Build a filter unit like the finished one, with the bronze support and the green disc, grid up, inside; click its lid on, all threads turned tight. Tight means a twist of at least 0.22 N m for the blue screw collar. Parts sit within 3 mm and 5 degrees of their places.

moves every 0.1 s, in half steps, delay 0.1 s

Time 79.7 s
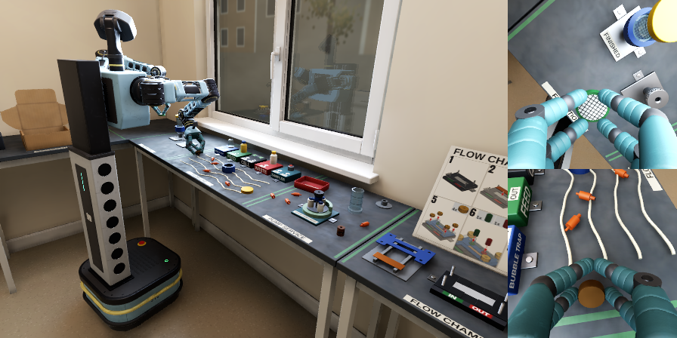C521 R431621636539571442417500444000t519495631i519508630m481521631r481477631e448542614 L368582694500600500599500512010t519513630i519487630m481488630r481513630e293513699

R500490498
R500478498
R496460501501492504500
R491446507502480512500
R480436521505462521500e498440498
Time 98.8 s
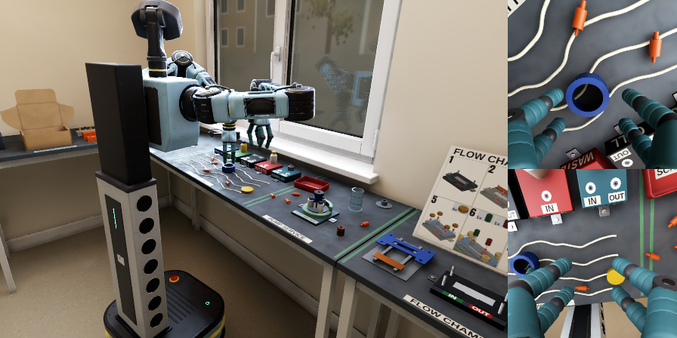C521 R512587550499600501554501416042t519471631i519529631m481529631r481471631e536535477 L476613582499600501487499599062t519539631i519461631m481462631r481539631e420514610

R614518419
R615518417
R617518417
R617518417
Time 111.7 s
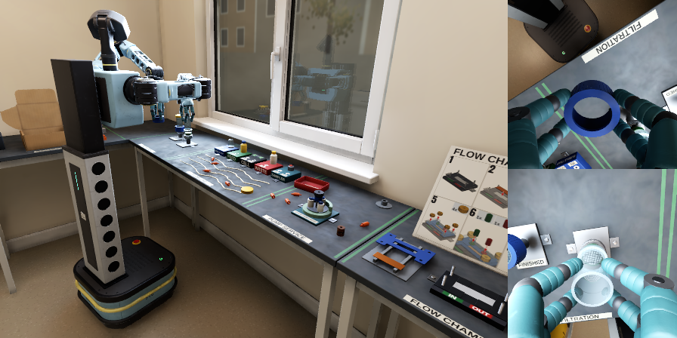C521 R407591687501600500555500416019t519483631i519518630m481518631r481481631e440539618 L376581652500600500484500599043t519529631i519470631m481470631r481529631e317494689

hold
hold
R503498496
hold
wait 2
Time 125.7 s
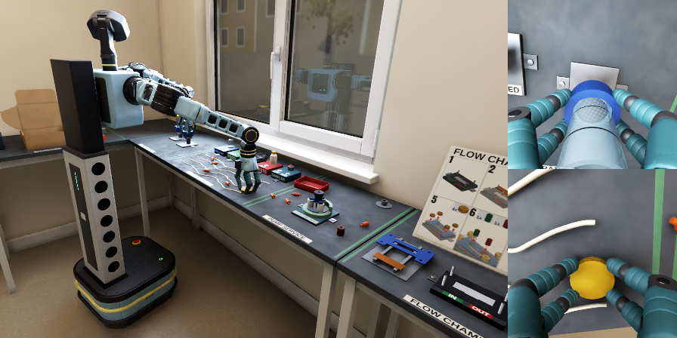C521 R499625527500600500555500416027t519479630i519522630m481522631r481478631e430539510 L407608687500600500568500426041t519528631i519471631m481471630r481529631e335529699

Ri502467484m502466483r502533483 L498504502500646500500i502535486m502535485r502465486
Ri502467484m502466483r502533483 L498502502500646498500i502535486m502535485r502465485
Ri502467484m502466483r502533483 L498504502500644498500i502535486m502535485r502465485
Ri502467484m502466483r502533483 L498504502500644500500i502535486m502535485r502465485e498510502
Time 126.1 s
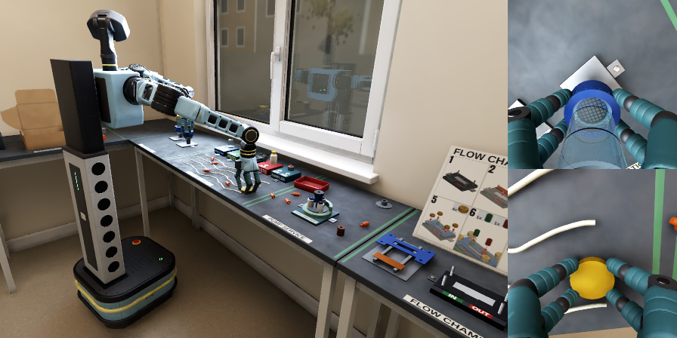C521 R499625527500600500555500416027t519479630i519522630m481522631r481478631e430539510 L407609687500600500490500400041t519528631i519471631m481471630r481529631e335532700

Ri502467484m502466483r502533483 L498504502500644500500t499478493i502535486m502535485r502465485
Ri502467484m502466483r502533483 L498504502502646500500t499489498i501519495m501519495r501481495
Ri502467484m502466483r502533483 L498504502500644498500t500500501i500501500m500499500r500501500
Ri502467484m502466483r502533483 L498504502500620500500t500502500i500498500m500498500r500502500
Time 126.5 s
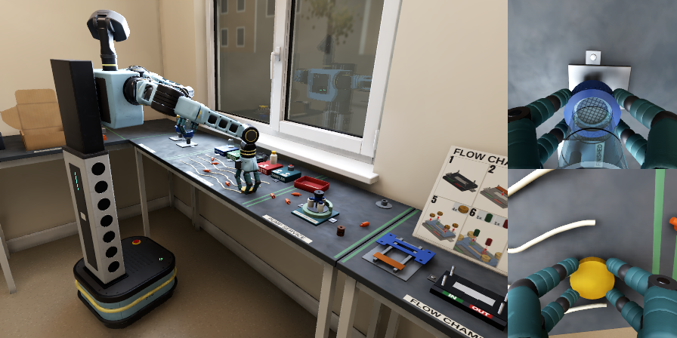C521 R499625527500600500555500416027t519479630i519522630m481522631r481478631e430539510 L407609687500600500420500440041t519529631i519471631m481471630r481529631e334533700

Ri502467484m502466483r502533483 L498504502500578500500t500503500i500496500m500496500r500504500
Ri502467484m502466483r502533483 L498502502t500503499i500497500m500496500
Ri502467484m502466483r502533483 L498498500500516500500i500498500m500497500
Ri502467484m502466483r502533483 L496498499500482500500m500499500e500490498
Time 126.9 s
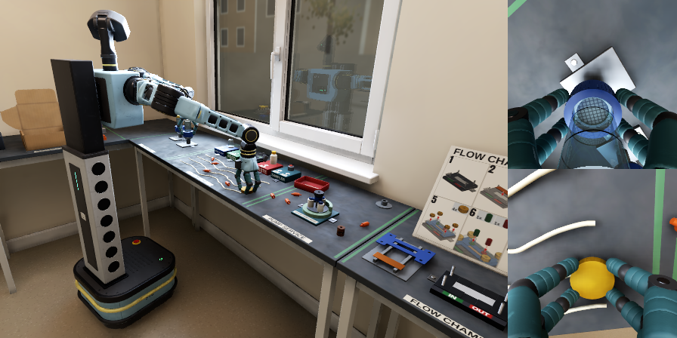C521 R499625527500600500555500416027t519479630i519522630m481522631r481478631e430539510 L407609687500600500401500490049t519533631i519467631m481468630r481533631e334535701

Ri502467484m502466483r502533483 L496498499500434500500t500501500
Ri502467484m502466483r502533483 L498498500500390500500
Ri502467484m502466483r502533483 L498498500500366500500m500499500
Ri502467484m502466483r502533483 L498498500500360500500t499501500
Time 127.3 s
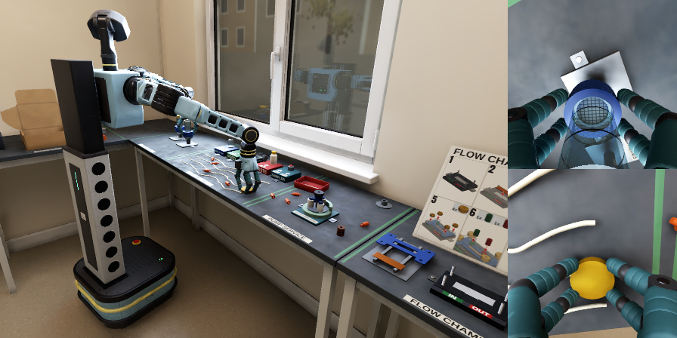C521 R499625527500600500555500416027t519479630i519522630m481522631r481478631e430539510 L407609687500600500407500462051t519534631i519466631m481466630r481534631e334533700

Ri502467484m502466483r502533483 L496498499500358500500i500499500
Ri502467484m502466483r502533483 L496498499500356500500e505484495
Ri502467484m502466483r502533483 L496498499500356500500
Ri502467484m502466483r502533483 L498498500502356500500
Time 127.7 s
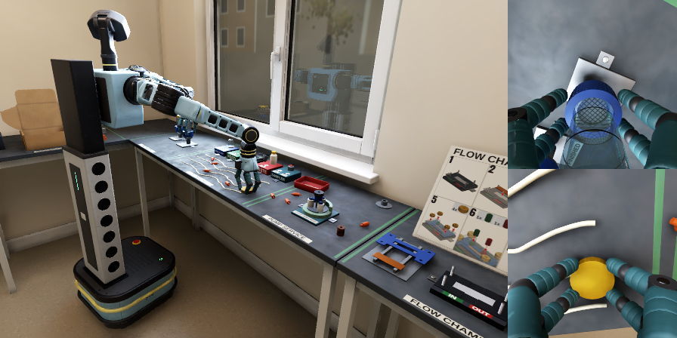C521 R499625527500600500555500416027t519479630i519522630m481522631r481478631e430539510 L407609687499600500465499406052t518535631i519466631m481466630r481534631e334532700

Ri502467484m502466483r502533483 L498498500502358500500
Ri502467484m502466483r502533483 L498498500500358498500
Ri502467484m502466483r502533483 L498498500500358498500
Ri502467484m502466483r502533483 L496498499500356500500
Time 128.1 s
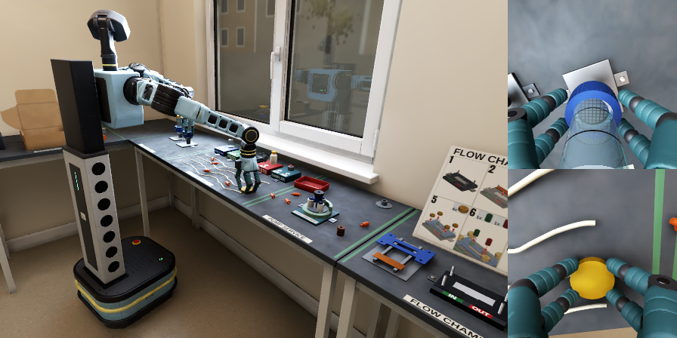C521 R499625527500600500555500416027t519479630i519522630m481522631r481478631e430539510 L407609687500600500546500411053t518535631i519466631m481466630r481534631e335530699

Rt498520493i502467484m502466483r502533483 L496498499500356500500
Ri502467484m502466483r502533483 L498498500500356500500e508482491
Ri502467484m502466483r502533483 L498498500500358500500
Ri502467484m502466483r502533483 L498498500500358500500
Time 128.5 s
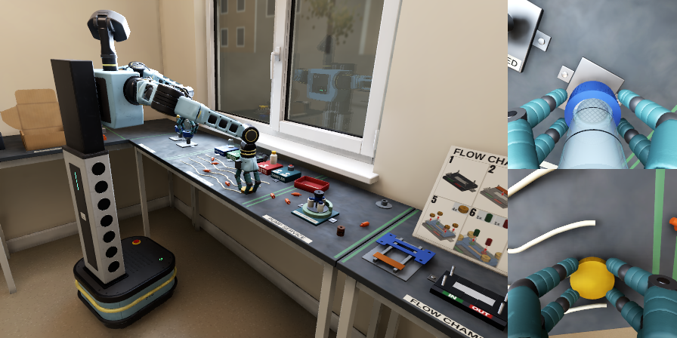C521 R499625527500600500555500416027t519478630i519522630m481522631r481478631e430539510 L407609687500600500597500475053t518535631i519466631m481466630r481534631e335528699

Ri502467484m502466483r502533483 L498498500500356500500
Ri502467484m502466483r502533483 L496498499500356500500
Ri502467484m502466483r502533483 L496500499500356500500e510478487
Ri502467484m502466483r502533483 L498498500500358500500
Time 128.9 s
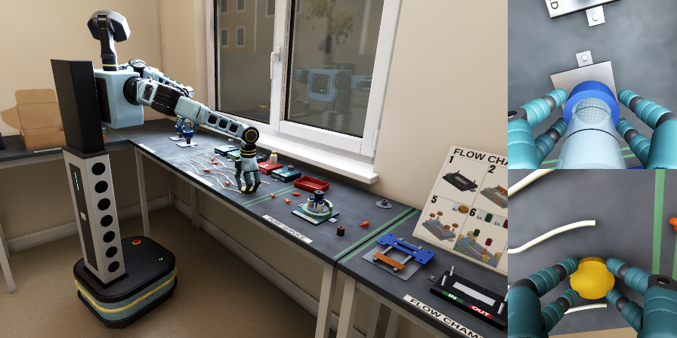C521 R499625527500600500555500416027t519478630i519522630m481522631r481478631e430539510 L407609687500600500583500555053t518535631i519466631m481466630r481534631e336525697

Ri502467484m502466483r502533483 L498500500500358500500
Ri502467484m502466483r502533483 L498498500500356500500
Ri502467484m502466483r502533483 L496498499500356500500
Ri502467484m502466483r502533483 L496498499500356500500
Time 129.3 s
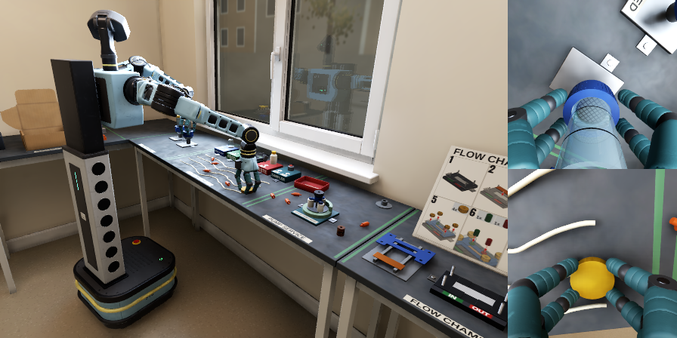C521 R499625527500600500555500416027t519478630i519522630m481522631r481478631e430539510 L407609687500600500515500599053t518535631i519466631m481466630r481534631e338521695

Ri502467484m502466483r502533483 L496500499500358500500
Ri502467484m502466483r502533483 L498500500500358500500
Ri502467484m502466483r502533483 L498500500500358500500
Ri502467484m502466483r502533483 L498498502500382498500e514476478
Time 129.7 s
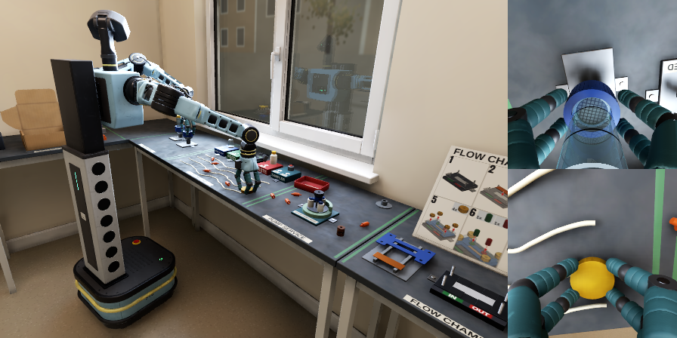C521 R499625527500600500555500416027t519478630i519522630m481522631r481478631e430539510 L407609687500600500437500577053t518535631i519466631m481466630r481534631e339517692

Ri502467484m502466483r502533483 L498498500500426498500
Ri502467484m502466483r502533483
Ri502467484m502466483r502533483
Ri503467484m502466483r502533483
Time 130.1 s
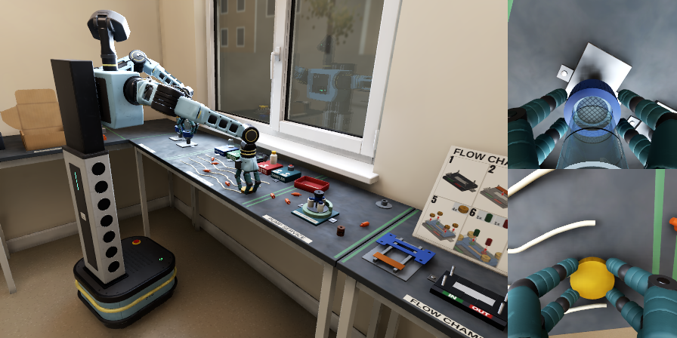C521 R499625527500600500555500416027t519478630i519522630m481522631r481478631e430539510 L407609687500600501406500535053t518535631i519466631m481466630r481534631e341514690

Ri503467484m502466483r502533483
Ri503467484m502466483r503533483 Lt500495500i500505500m500505500r500495500
Ri503467484m502466483r503533483
Ri503467484m502466483r503533483 L496498499500504500500t500495500
Ri503467484m502466483r503533483 L496498499500508500500t500501500i500499500m500504500r500496500
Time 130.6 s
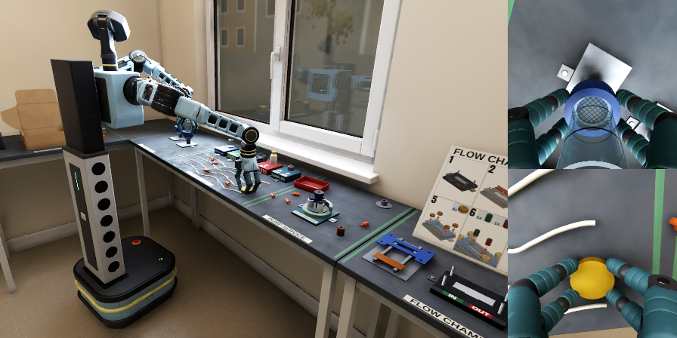C521 R499625527500600500555500416027t519478630i519522630m481522631r481478631e430539510 L407609687500600501406500535047t518532631i519468631m481469630r481531631e341514690

Ri503467484m503466483r503533483 L498498500500520500500t500499500i500502500m500501500r500499500
Ri503467484m503466483r503533483 L498500500500556500500t500490498i500516497m500514497r500486497
Ri503467484m503466483r503533483 L498500500500596500500t500481495i500529491m500527492r500473491
Ri503467484m503466483r503533483 L496500499500624500500t500475492i500536486m500535486r500464486
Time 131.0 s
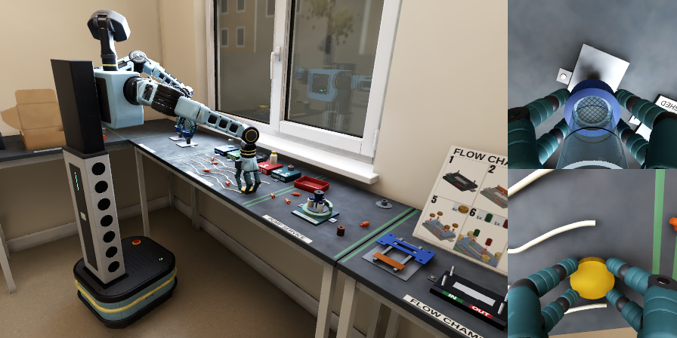C521 R499625527500600500555500416027t519478630i519522630m481522631r481478631e430539510 L407609687500600500415500552044t518530631i519470631m481471630r481529631e341514690

Ri503467484m503466483r503533483 L496500499500636500500r500466486
Ri503467484m503466483r503533483 L496498499500640500500t500478493i500535486
Ri503467484m503466483r503533483 L496498499500642500500
Ri503467484m503466483r503533483 L496498499500642500500
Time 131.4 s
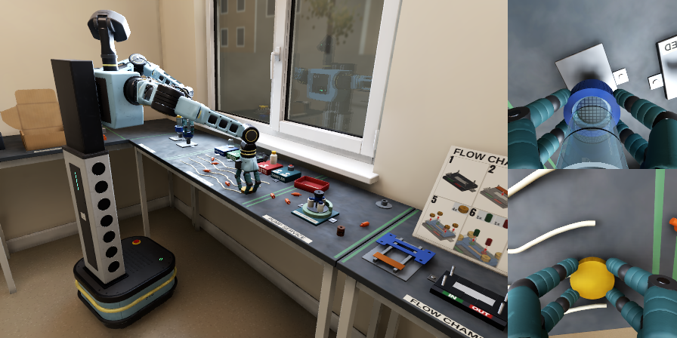C521 R499625527500600500555500416027t519478630i519522630m481522631r481478631e430539510 L407609687500600500476500597042t519528630i519470631m481472630r481527630e339519694

Ri503467484m503466483r503533483 L496498499500642500500
Ri503467484m503466483r503533483 L496498501500642500500
Ri503467484m503466483r503533483 L496498501502642500500
Ri503467484m503466483r503533483 L496498501502642500500e497514506
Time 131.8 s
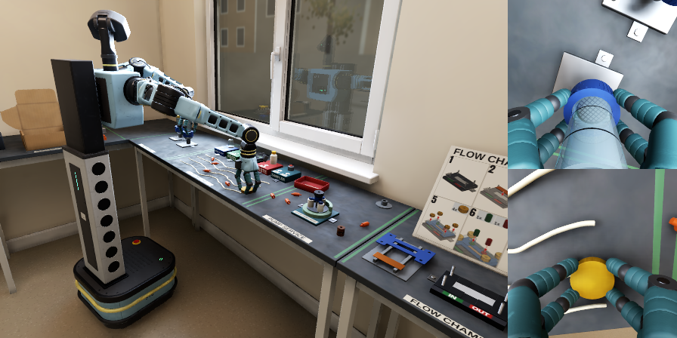C521 R499625527500600500555500416027t519478630i519522630m481522631r481478631e430539510 L407609687500600499556501583041t519528630i519470631m481472630r481527630e337523696

Ri503467484m503466483r503533483 L496498501502642500500
Ri503467484m503466483r503533483 L495498503500642500500
Ri503467484m503466483r503533483 L495498503500642498500
Ri503467484m503466483r503533483 L495498503500642498500
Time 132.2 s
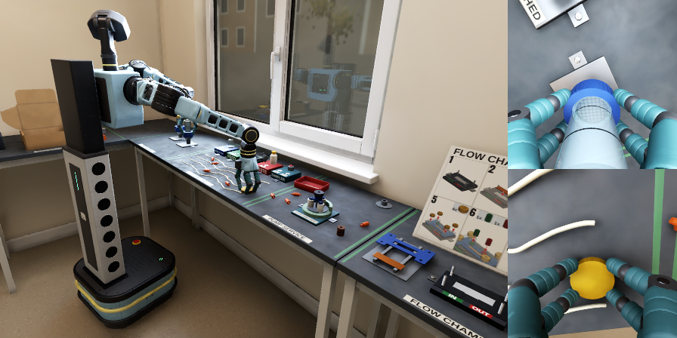C521 R499625527500600500555500416027t519478630i519522630m481522631r481478631e430539510 L407609686499600500599501515041t519528630i519471631m481472630r481527630e336526698

Ri503467484m503466483r503533483 L497498504500642498500
Ri503467484m503466483r503533483 L497498504500642500500e500512502
Ri503467484m503466483r503533483 L497498504500642500500
Ri503467484m503466483r503533483 L499498504500642498500
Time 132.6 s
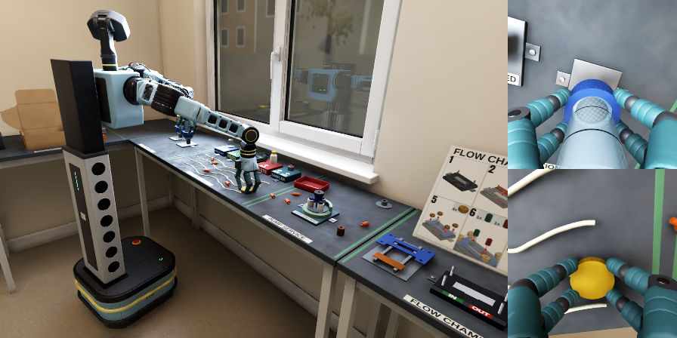C521 R499625527500600500555500416027t519478630i519522630m481522631r481478631e430539510 L407609686499600500578500437041t519528630i519471631m481472630r481527630e335529699

Ri503467484m503466483r503533483 L499498504500642498500
Ri503467484m503466483r503533483 L499498504500642498500
Ri503467484m503466483r503533483 L500498502500642498500
Ri503467484m503466483r503533483 L500498502500642498500e500508502
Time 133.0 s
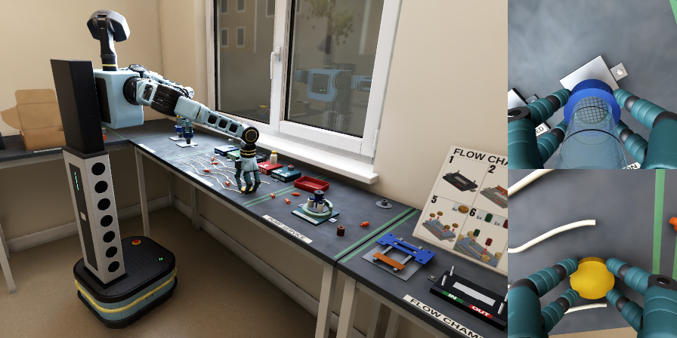C521 R499625527500600500555500416027t519478630i519522630m481522631r481478631e430539510 L406609687499600500506500400041t519529630i519471631m481472630r481527630e335531700

Ri503467484m503466483r503533483 L500498502500642498500
Ri503467484m503466483r503533483 L500498502500642500500
Ri503467484m503466483r503533483 L500498500500642500500t499484496i501527491m501526491r501474491
Ri503467484m503466483r503533483 L500498500500642500500t500494499i500510498m500509498r500491498
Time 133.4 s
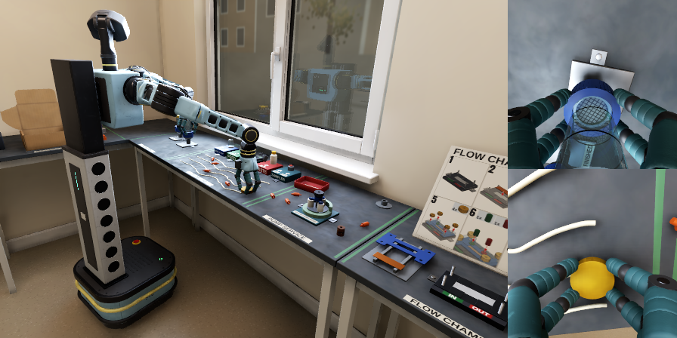C521 R499625527500600500555500416027t519478630i519522630m481522631r481478631e430539510 L406609687500600501430500428041t519529630i519471631m481473630r481527630e334533700

Ri503467484m503466483r503533483 L500498500498634500500t500501500i500499500m500499500r500501500
Ri503467484m503466483r503533483 L498498500500598500500t500503500i500497500m500497500r500503500e504502499
Ri503467484m503466483r503533483 L498500500500554500500t500503500i500496500m500496500r500503500
Ri503467484m503466483r503533483 L498500498500522500500
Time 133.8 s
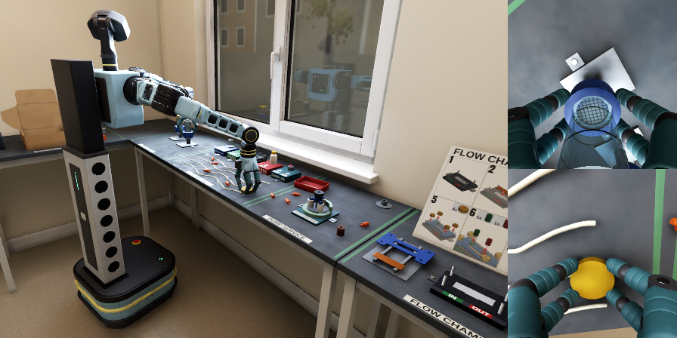C521 R499625527500600500555500416027t519478630i519522630m481522631r481478631e430539510 L407609687500600500401500490047t520532630i519468631m481470630r481531631e334535701

Ri503467484m503466483r503533483 L498500500500502500500
Ri503467484m503466483r503533483 L498498500500462500500t500501500
Ri503467484m503466483r503533483 L496498499500418500500
Ri503467484m503466483r503533483 L496498499500386498500t500500499
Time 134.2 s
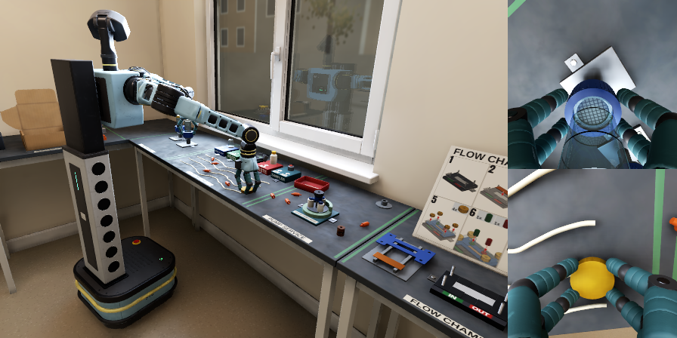C521 R499625527500600500555500416027t519478630i519522630m481522631r481478631e430539510 L407609687500600500401500484051t520533630i519466631m481468630r481532631e334534700

Ri503467484m503466483r503533483 L496498499500372498500t500499500
Ri503467484m503466483r503533483 L498498500500368500500e503490496
Ri503467484m503466483r503533483 L498500500500368500500
Ri503467484m503466483r503533483 L498500500500368500500
